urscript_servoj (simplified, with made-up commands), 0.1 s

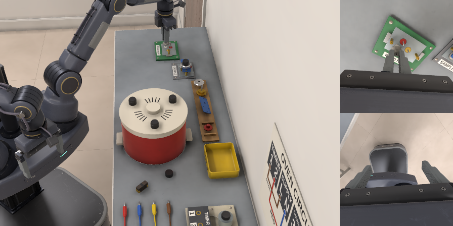R joints -21 8 10 103 -19 80 35, 357 -120 183, 0 0 -100, 0 -100 0, 110. L joints 74 26 -17 62 7 72 -20, 105 739 56, 0 0 -100, 93 -36 0, 9. Torso joints 370. Base. Camera 1182 -566 1164, -46 57 -68, 78 63 0
right: servoj([-0.3633, 0.1468, 0.1675, 1.7908, -0.3287, 1.4002, 0.6196])
right: rq_move(0)
left: servoj([1.2953, 0.4577, -0.2945, 1.0873, 0.1196, 1.2631, -0.3470])
left: rq_move(233)
set_torso([0.370])
set_base([0.000, 0.000, 0.0000])

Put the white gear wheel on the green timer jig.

left: servoj([1.2969, 0.4689, -0.2940, 1.1012, 0.1218, 1.2387, -0.3490])
left: rq_move(239)
